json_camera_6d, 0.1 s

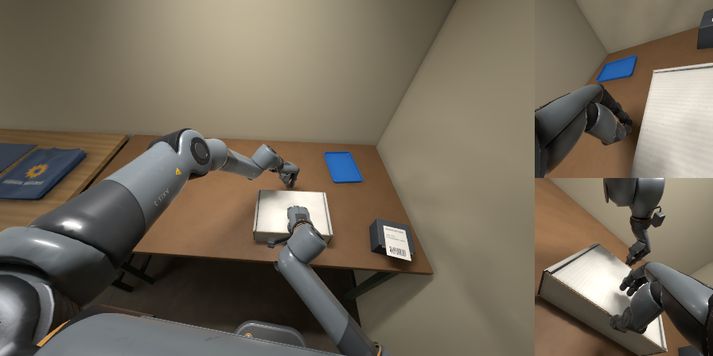R 89 169 690, 1 53 85, 6 -85 52, 49, tips 17 14 123, 27 79 124, 6 79 125, -16 80 121. L 101 28 845, 8 74 67, -79 46 -41, 0, tips 15 -38 123, 24 -48 124, 6 -44 69, -13 -41 62. Base. Head 9 49. Camera 746, 0 -66 -75
{"right": {"position": [0.089, 0.169, 0.690], "rotation": [-0.998, -0.041, 0.039, 0.056, -0.850, 0.524], "gripper": 0.049, "thumb": [0.017, 0.014, 0.123], "index": [0.027, 0.079, 0.124], "middle": [0.006, 0.079, 0.125], "ring": [-0.016, 0.080, 0.121]}, "left": {"position": [0.101, 0.028, 0.845], "rotation": [0.611, 0.496, -0.617, -0.788, 0.456, -0.414], "gripper": 0.000, "thumb": [0.015, -0.038, 0.123], "index": [0.024, -0.048, 0.124], "middle": [0.006, -0.044, 0.069], "ring": [-0.013, -0.041, 0.062]}, "base": [0.000, 0.000, 0.000], "head": [0.151, 0.852]}

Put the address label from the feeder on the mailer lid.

{"right": {"position": [0.092, 0.166, 0.680], "rotation": [-0.998, -0.046, 0.041, 0.061, -0.857, 0.511], "gripper": 0.049, "thumb": [0.017, 0.014, 0.123], "index": [0.026, 0.079, 0.124], "middle": [0.006, 0.080, 0.125], "ring": [-0.015, 0.079, 0.121]}, "left": {"position": [0.095, 0.016, 0.831], "rotation": [0.610, 0.495, -0.618, -0.789, 0.456, -0.413], "gripper": 0.000, "thumb": [0.015, -0.041, 0.121], "index": [0.024, -0.049, 0.124], "middle": [0.006, -0.044, 0.069], "ring": [-0.013, -0.041, 0.061]}, "base": [0.000, 0.000, 0.000], "head": [0.151, 0.852]}
